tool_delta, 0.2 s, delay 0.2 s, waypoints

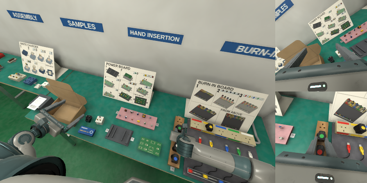R 277 795 346, 22 75 63, 95 0 -32, 33. L -375 601 392, 32 42 85, 80 37 -48, 128. Base. Camera 841, 0 75 66, 100 0 0

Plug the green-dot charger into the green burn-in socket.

R536510465499499501467 L500500500 B500501500
